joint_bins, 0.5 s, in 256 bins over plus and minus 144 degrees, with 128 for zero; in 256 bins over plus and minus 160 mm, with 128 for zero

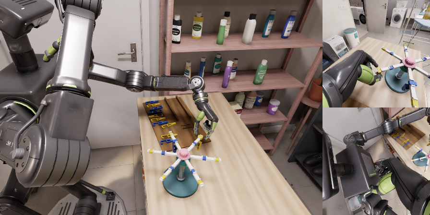R joints 115 38 -55 106 -25 100 -111, 173 -93 526, -82 1 -57, 42 68 -60, 49, tips 15 15 124, 21 79 125, 4 79 125, -12 80 122, -27 82 110. L joints 68 8 -41 42 84 -70 -10, 628 -9 171, -34 -49 -80, -79 62 -4, 13, tips 15 -27 124, 15 -67 126, 7 -42 71, -10 -42 63, -21 -39 58. Torso joints 456. Base. Camera 437 -623 759, 3 81 -59, 100 -2 2

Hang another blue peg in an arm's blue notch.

128 128 128 128 128 128 128 132 128 128 128 128 128 128 128 128 128 128 128 128 128 128 128 124 139 127 149 125 129 147 35 128 128 128 128 128 128 127 128 130 128 129 129 128 128 129 128 128 128 128
